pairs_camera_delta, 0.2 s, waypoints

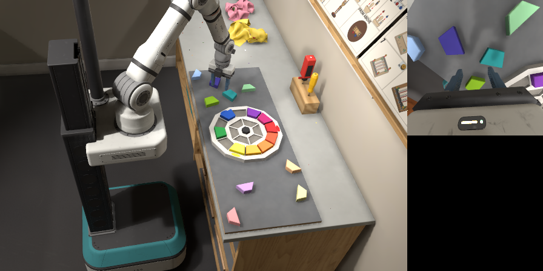R 76 -236 1901, -6 69 72, 89 36 -28, 59. Base. Camera 1311, 6 -67 -74

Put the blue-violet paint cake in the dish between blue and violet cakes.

position x=-17 y=-51 z=+60 rotation rx=+1.1 ry=-8.0 rz=-8.0 | base forward=+0 left=+0 turn_left=+0.0
